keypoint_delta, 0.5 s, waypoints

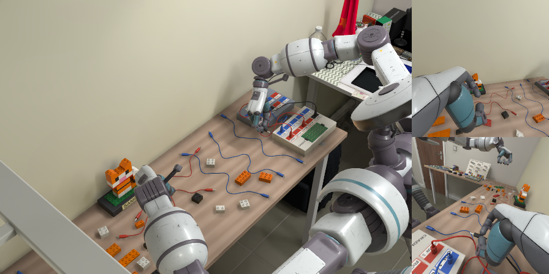R 216 1487 1643, 22 94 -25, -60 -8 -80, 0, tips 24 49 132, 27 75 135, 9 56 79. L -149 1283 1153, 38 82 43, 74 1 -67, 6, tips 24 -39 133, 26 -78 135, 8 -54 92. Camera 1560, -1 68 73, 100 1 0

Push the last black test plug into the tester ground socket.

R524394554381507529391499516t501502499i500497499m500500500 L500500500496500503503500497t500500500i500500500m500500500
